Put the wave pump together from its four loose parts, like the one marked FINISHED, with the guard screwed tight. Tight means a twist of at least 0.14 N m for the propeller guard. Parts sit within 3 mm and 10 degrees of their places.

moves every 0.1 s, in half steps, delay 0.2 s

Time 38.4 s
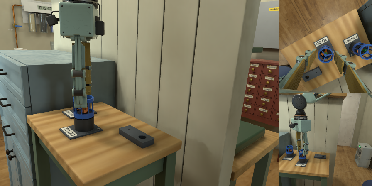C515 R456541394500600500485500599069e544407332

R500500500500418500500
R499500498500416500500
R500500500500416500500
R500500500500418500500
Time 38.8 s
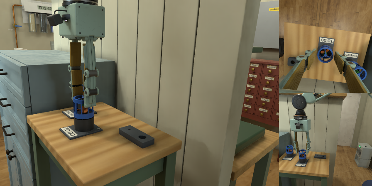C515 R456541394500600500431500572069e544407332

R500500500500418500500
R500500500500418500500
R500500500500418500500
R500500500500418500500
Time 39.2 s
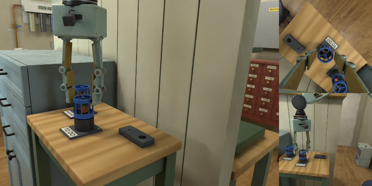C515 R456541394500600500401500517069e544407332

R500500500501418502500
R500500500501428502500
R500500500500442500500
R500500500499464498500
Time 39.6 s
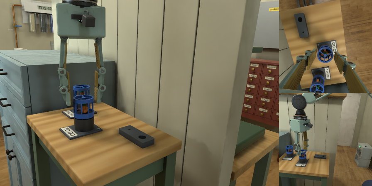C515 R456541394500600500410500457069e544407331

R500500500500484500500
hold
hold
R500502500500502500484
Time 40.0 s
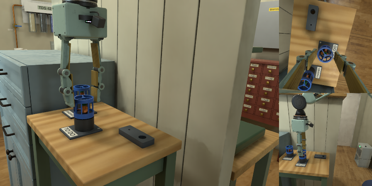C515 R456541394500600500427500432069e544407331

hold
hold
hold
hold
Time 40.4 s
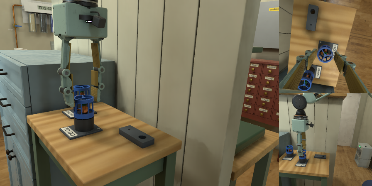C515 R456541394500600500427500432069e544407331

hold
hold
R500500500498514501494
R500500500498538501500
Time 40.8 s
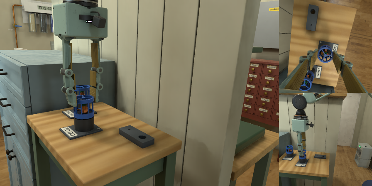C515 R456541394500600500427500432057e544407331

R500500500500558500500
R499500498500572500500
R499500498500580500500
R500500500500580500500
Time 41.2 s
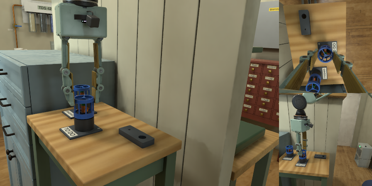C515 R456541394500600500409500459056e544407331

R500500500498580501500
R500500500498580501500
R499500498500580500500
R499500498500580500500
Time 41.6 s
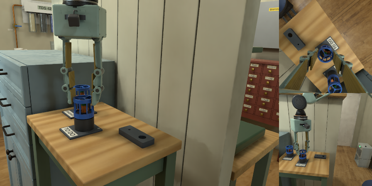C515 R456541394500600500402500519056e544407332

R499500498500580500500
R500500500498580501500
R500500500498580501500
R500500500500580500500
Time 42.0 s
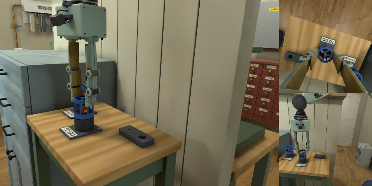C515 R456541394500600500430500571056e544407331

R499500498500580500500
R499500498500580500500
R499500498500580500500
R500500500500580500500
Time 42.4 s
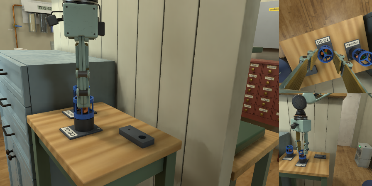C515 R456541394500600500483500599056e544407332

R500500500500582500500
R500500500500582500500
R499500498500580500500
R499500498500580500500
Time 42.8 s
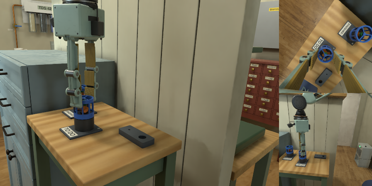C515 R456541394500600500543500590056e544407332

R499500498500580500500
R500500500500580500500
R500500500500580500500
R500500500500580500500
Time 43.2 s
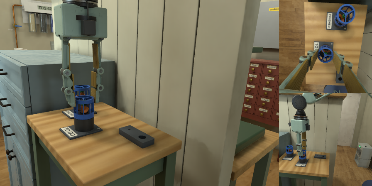C515 R456541394500600500587500550056e544407332

R499500498500580500500
R499500498500580500500
R499500498500580500500
R500500500500580500500
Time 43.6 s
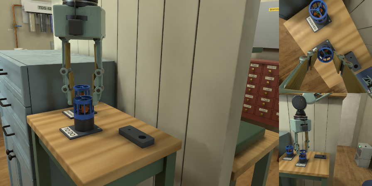C515 R456541394500600500600500499056e544407332

R500500500500582500500
R500500500500580500500
R499500498500580500500
R499500498500580500500
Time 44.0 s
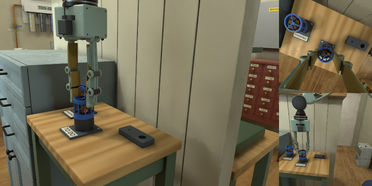C515 R456541394500600500577500436056e544407332

R500500500500578500500
R500500500500574500500
R500500500500566500500
R499500498500550500500
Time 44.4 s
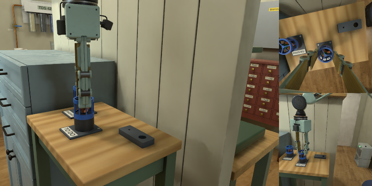C515 R456541394500600500528500404056e544407332

R499500498500534500500
R500500500500522500500
R502500499500514500500
hold
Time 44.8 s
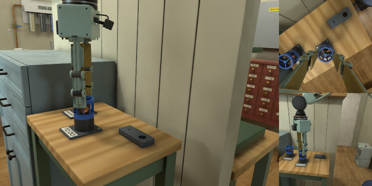C515 R456541394500600500496500400057e544407332

hold
R499500498498502501527
hold
hold
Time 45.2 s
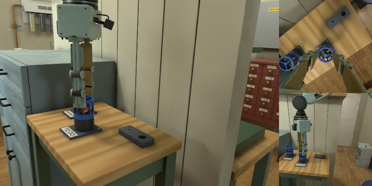C515 R456541394500600501493501400057e544407331

hold
hold
hold
R500496500
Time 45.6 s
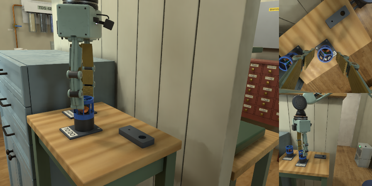C515 R456541394500600500492500400084e544407331

R500484500
R500468500
R500450500
R500442500
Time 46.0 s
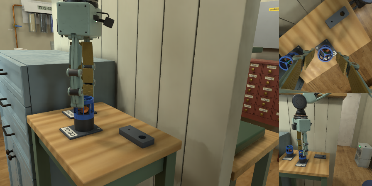C515 R456540394500600500492500400084e544406331

R500440500
R499448503
R500462500499500498500
R500478500
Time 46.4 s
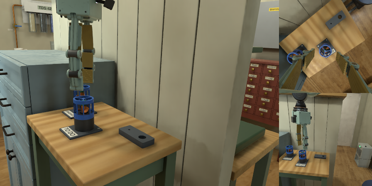C515 R456527394499600500492500400084e547401330

R500490500
hold
hold
hold
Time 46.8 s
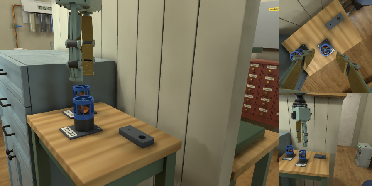C515 R456522394500600500492500400084e548400329

hold
hold
hold
hold
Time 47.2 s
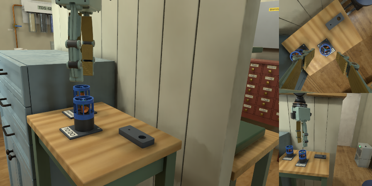C515 R456522394500600500492500400084e548400329

hold
hold
hold
hold
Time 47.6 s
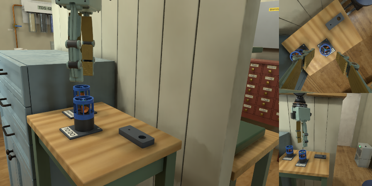C515 R456522394500600500492500400084e548400329

done
